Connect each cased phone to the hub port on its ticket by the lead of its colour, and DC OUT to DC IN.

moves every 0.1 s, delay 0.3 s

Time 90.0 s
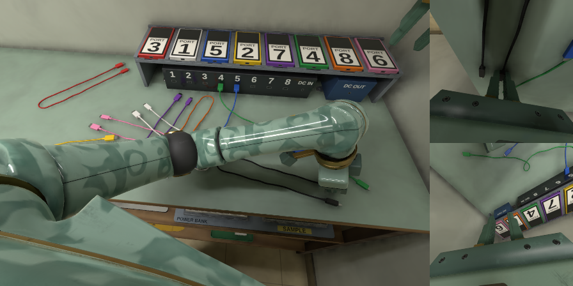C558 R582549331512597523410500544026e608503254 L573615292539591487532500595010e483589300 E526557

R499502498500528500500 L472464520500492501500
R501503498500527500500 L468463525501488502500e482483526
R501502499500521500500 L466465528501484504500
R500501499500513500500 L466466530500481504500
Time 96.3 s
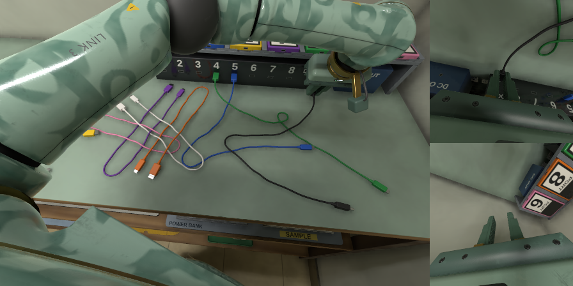C558 R612541331522597513448500586026e605500252 L565592348503591542400500508010e492532317 E526557

L501501510501500499500
L501500511502500499500
L500499511
L501500510502500500500
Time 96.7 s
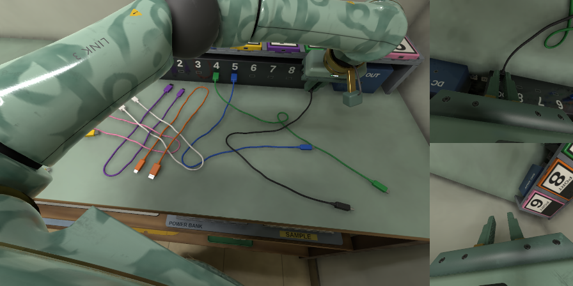C558 R612541331522597513448500586026e605500252 L565593354504590543400500509010e492533317 E526557

L501500511504500499500
L501500511505500499500
L500500509502500500500
L500499507500500500500
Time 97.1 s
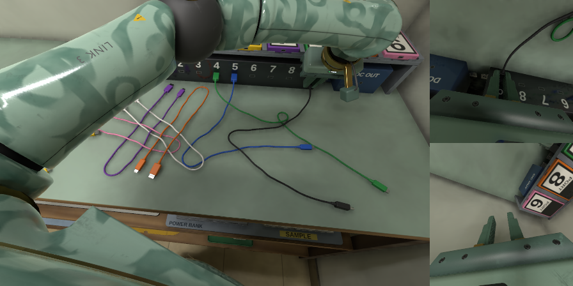C557 R612541331522597513448500586026e605500253 L566593356503590544400500508010e493535317 E526557

L500499504499500500500
L500499500498500499500
hold
L500499500500501500500
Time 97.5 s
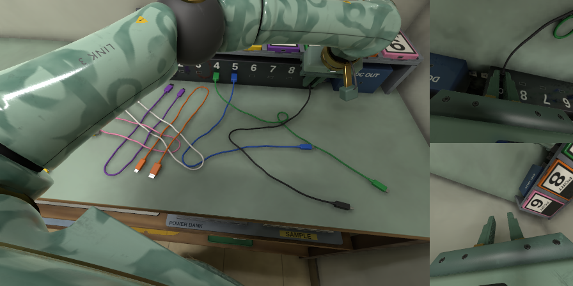C557 R612541331522597513448500586026e605500253 L565593357503590543400500508010e494535316 E526557

hold
hold
L500500502503500499500
L500500504505500499500
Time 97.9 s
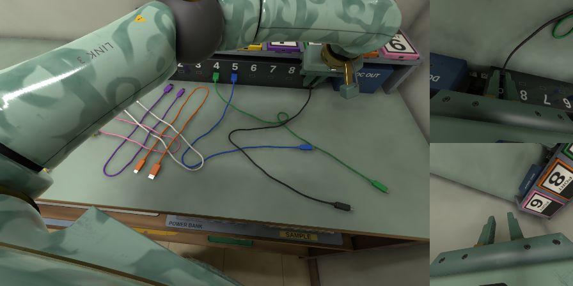C558 R612541331522597513448500586026e605500252 L565593357504591541400500509010e493534316 E526557

L501500507506500499500
L501501508507500499500
L501500509506500499500
hold
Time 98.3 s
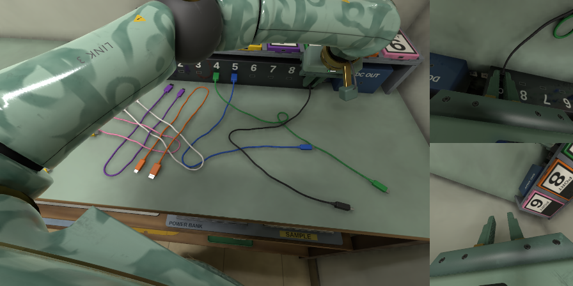C557 R612541331522597513448500586026e605500253 L566593357504589545400500509010e493535317 E526557

L501499509500500500500
L501499509496500500500
L501499509495500500500
L501499508496500499500
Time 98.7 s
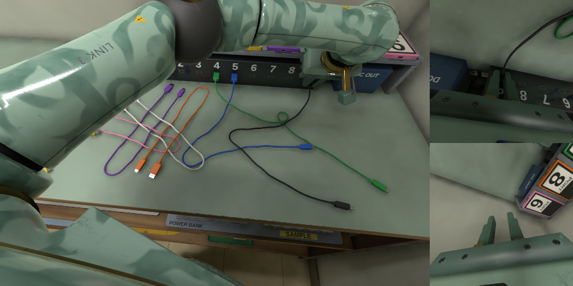C557 R612541331522597513448500586026e605500253 L566593357504588547400500509010e493535317 E526557

L501500508502500499500
L501500508506500499500
L500500504504500499500
L500499501501500499500
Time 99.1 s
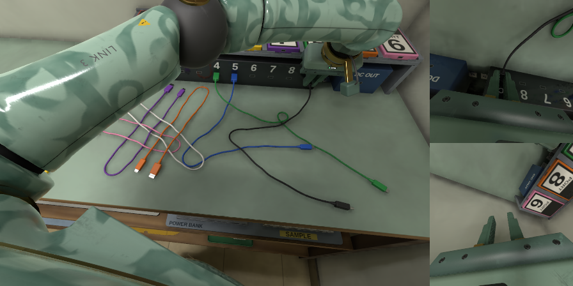C557 R612541331522597513448500586026e605500253 L566593357503592539400500509010e495535316 E526557

L500499500
hold
hold
L500499498
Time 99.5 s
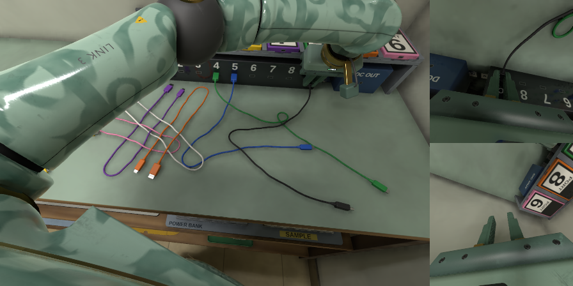C558 R612541331522597513448500586026e605500252 L565593357504591542400500509010e493535316 E526557

L499499495
L499499491
L498499487
L498498483498500500500
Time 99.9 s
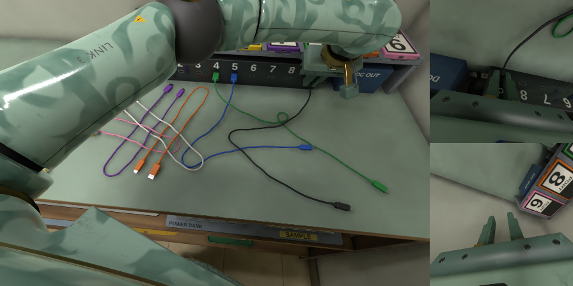C558 R612542331522597513448500586026e605500252 L565593356504590543400500509010e492534316 E526557

L498497484
L499498489
L499498493499500501500
L499498496
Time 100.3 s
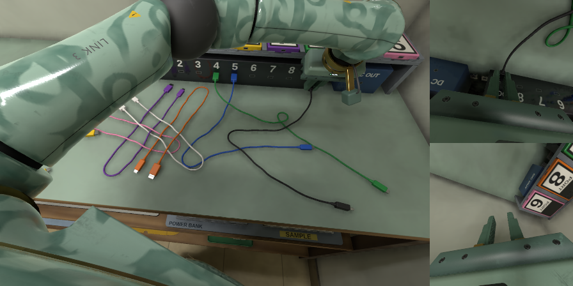C558 R612541331522597513448500586026e605500253 L565592351504591542400501509010e491533318 E526557

hold
hold
hold
L500500502
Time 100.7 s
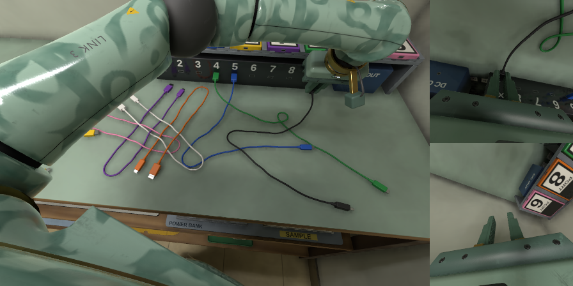C558 R612541331522597513448500586026e605500252 L565592349503591541400500509010e491533318 E526557

L500500506501500499500
L501501508502500499500
L501501509
L501500510502500500500
L501500510
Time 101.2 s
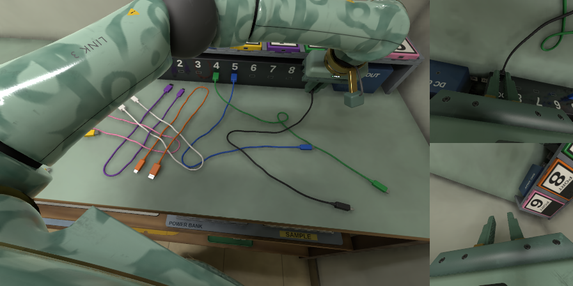C558 R612541331522597513448500586026e605500252 L565592351504591542400500509010e491533317 E526557

L500500510502500500500
L501499510503500499500
L501499511504500499500
L501499511505500499500
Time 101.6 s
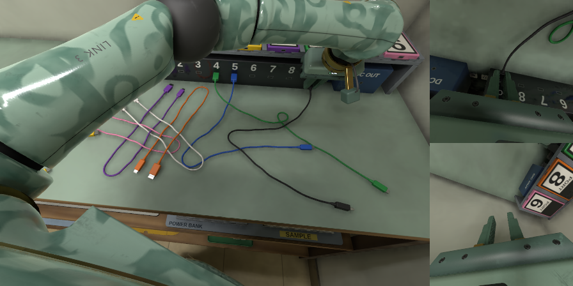C558 R612541331522597513448500586026e605500252 L565593355504590543400500509010e493535317 E526557

L501499509502500499500
L500499507499500499500
L500498504499500500500
L500498500499500500500
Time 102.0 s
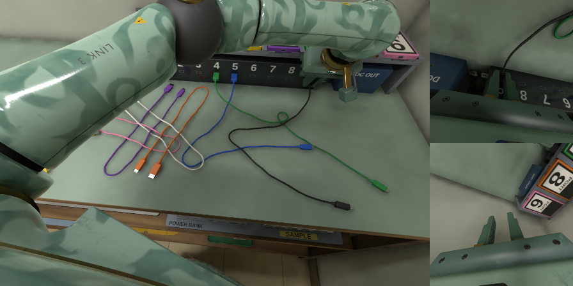C557 R612541331522597513448500586026e605500253 L566593357504589545400500509010e493535317 E526557

hold
hold
L500498500500500500500
hold
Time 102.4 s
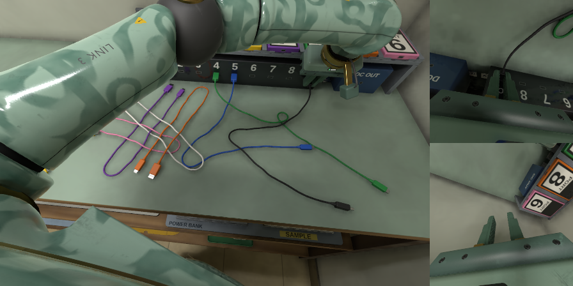C558 R612541331522597513448500586026e605500252 L565593357504591542400500509010e493535316 E526557

hold
L500499504503500499500
L501499508506500499500
L501500510507500499500
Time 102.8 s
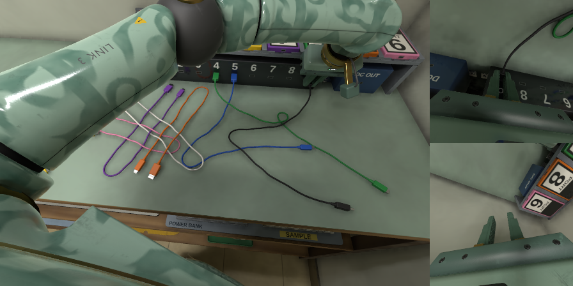C558 R612541331522597513448500586026e605500252 L565593357504591541400500508010e493535316 E526557

L501500512508500499500
L501500512507500499500
L501499513
L501499513501500499500
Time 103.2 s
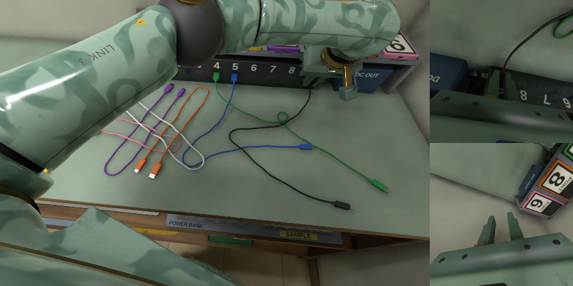C557 R612541331522597513448500586026e606501253 L566593358504589545400500509010e493536317 E526557

L501498513497500500500
L501498512496499500500
L501499512498499499500
L501499513503500498500
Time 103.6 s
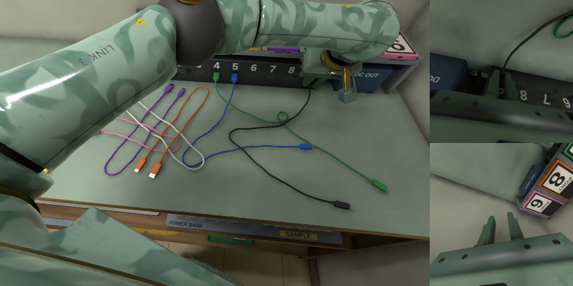C557 R612541331522597513448500586026e606501253 L566593358504590543400500509010e494536316 E526557

L501500512507500498500e496495503
L501500508e496495504
L500499505502500499500
L500499504
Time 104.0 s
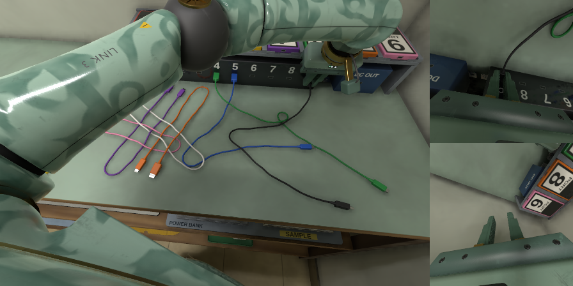C557 R612541331522597513448500586026e606501253 L566593358503591540400500509010e495535316 E526557

hold
hold
hold
L500499502
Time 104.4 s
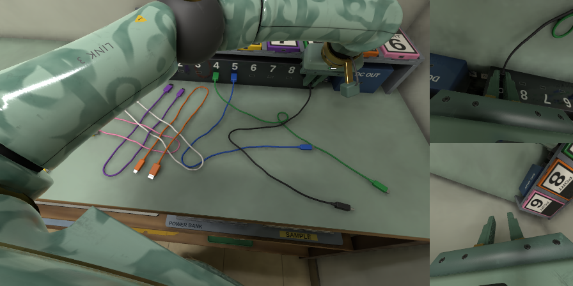C558 R612541331522597513448500586026e605500253 L565593357504591541400500509010e493534316 E526557

L500499500
L499499496
L499499492
L498498487
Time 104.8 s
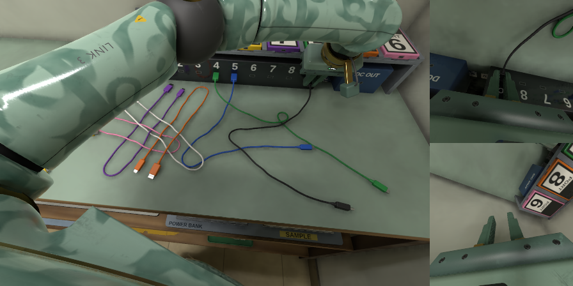C558 R612541331522597513448500586026e605500252 L565593357504591541400500509010e493534316 E526557

L498497483498500500500
L498496485
L499497492
L500499497
